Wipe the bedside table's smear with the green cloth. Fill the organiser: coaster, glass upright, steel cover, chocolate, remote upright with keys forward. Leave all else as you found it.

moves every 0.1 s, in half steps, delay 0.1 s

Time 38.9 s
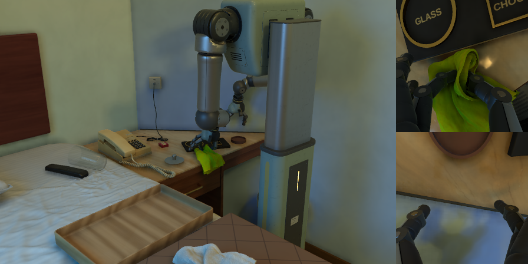C519 R548682799492597524403498474099t500441645i523603629m500557647r477601631e620603739 L503693730477591535596526495003t500509645i523423645m500488647r477422645e506617624

L447502484
L450502483e483498480
L452502484e483498483
L462502487
L495502494
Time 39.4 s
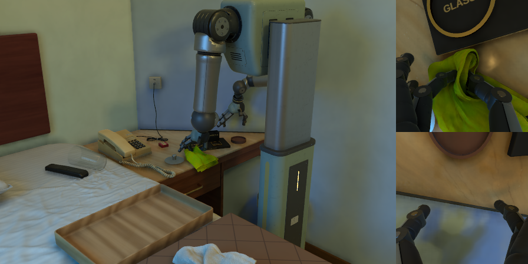C519 R548682799492597524403498474099t500441645i523603629m500557647r477601631e620603739 L491693726477591535596526495003t500509645i523423645m500488647r477422645e502617619

L526502499
L545502503
L552500506
L552500506
L552500506
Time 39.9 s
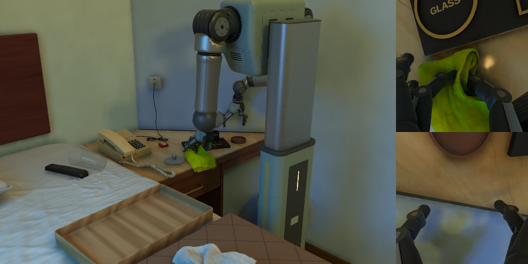C519 R548682799492597524403498474099t500441645i523603629m500557647r477601631e620603739 L501694727477591535596526495003t500509645i523423645m500488647r477422645e505617622

L546500504
L538500503
L506500499
L474500498
L454500496e483500490
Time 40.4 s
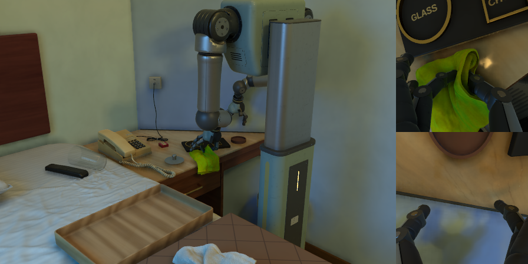C519 R548682799492597524403498474099t500441645i523603629m500557647r477601631e620603739 L505694729477591535596526495003t500509645i523423645m500488647r477422645e507617623

L448500494e481500489
L446500495e486500489
L449500495e492498491
L454500496e490498493
L461500496
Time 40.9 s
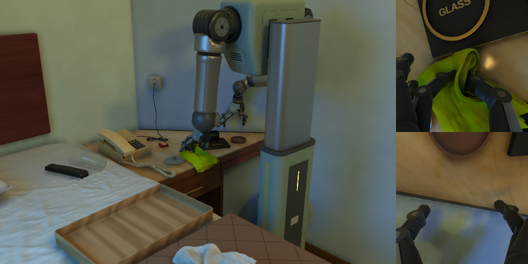C519 R548682799492597524403498474099t500441645i523603629m500557647r477601631e620603739 L492694728477591535596526495003t500509645i523423645m500488647r477422645e503617621

L477500498
hold
hold
hold
hold
L501474498
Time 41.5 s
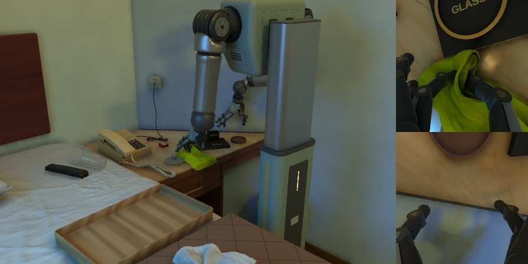C519 R548682799492597524403498474099t500441645i523603629m500557647r477601631e620603739 L489694727477591535596526495003t500509645i523423645m500488647r477422645e502617620

L506444499
L510418503
L513402502
L513390502
L509392502
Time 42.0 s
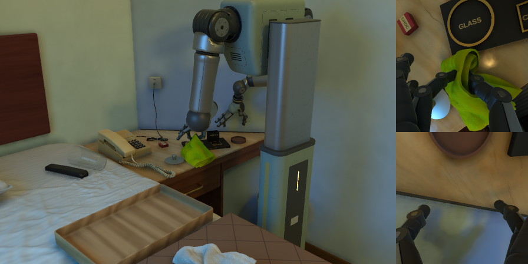C519 R548682799492597524403498474099t500441645i523603629m500557647r477601631e620603739 L492672728477591536596526495003t500509645i523423645m500488647r477422645e495616619

L491394498500496500500
L470398493499492502500
L445412487497490500500
L425428484496486502500
L413444480496482502500e470488497
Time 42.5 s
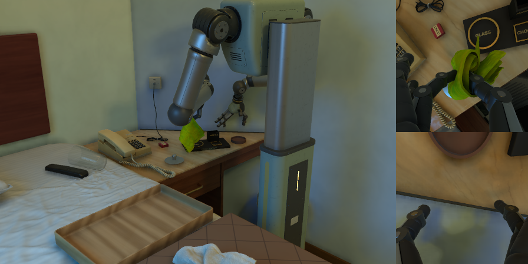C519 R548682799492597524403498474099t500441645i523603629m500557647r477601631e620603739 L481647726474591533596527502003t500509645i523423645m500488647r477422645e478611624

L403458480498482503500
L398476477498482503500
L395490477498480506500
L392498478498480506500
L394502479498480506500
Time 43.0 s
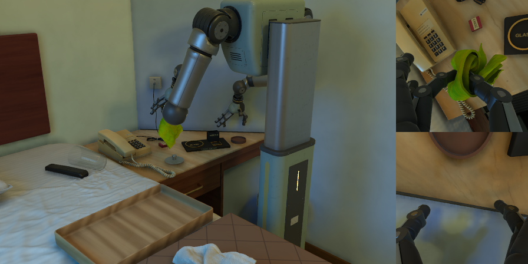C519 R548682799492597524403498474099t500441645i523603629m500557647r477601631e620603739 L454641721466590525594530518003t500509645i523423645m500488647r477422645e476610621

L399504478498480506500
L404502479498482506500
L423500483499486504500
L447498488500490503500
L473498493500494503500
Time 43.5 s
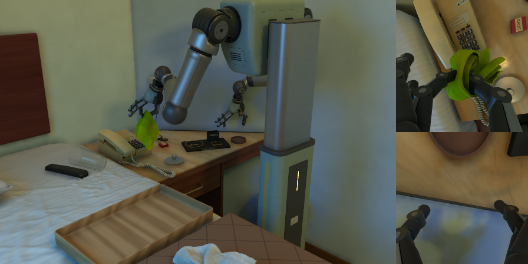C519 R548682799492597524403498474099t500441645i523603629m500557647r477601631e620603739 L431642716460590519589534531002t500509645i523423645m500488647r477422645e476610622

L492498497
hold
hold
hold
hold
